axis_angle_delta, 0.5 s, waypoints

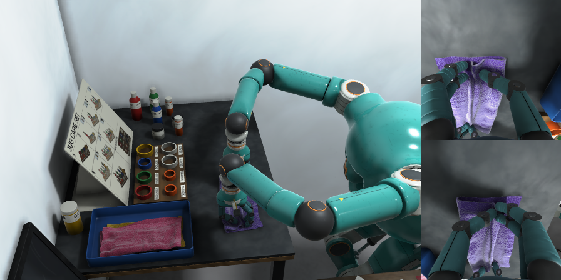R 522 -97 21, 0 1 -100, -100 -2 0, 0, tips 0 1 143, 12 16 146, -12 15 145. L 564 99 20, 0 -1 -100, 100 2 0, 20, tips 0 -11 138, 12 -48 147, -12 -49 147. Base. Camera 692 1071 1110, -6 -79 -61, -100 9 -3

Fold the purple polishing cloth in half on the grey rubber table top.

right position: 0.1 0.0 -0.1; rotation: -0.50 -0.17 0.85 0.1; thumb: 0.0 0.9 -0.5; index: 0.0 -0.7 -0.3; middle: 0.0 -0.8 -0.3
left position: -0.1 -0.1 -0.1; rotation: -0.42 -0.54 -0.73 0.1; gripper: 1.9; thumb: 0.0 1.3 0.4; index: 0.0 1.3 0.0; middle: 0.0 1.5 0.0
base: 0.0 0.0 0.0
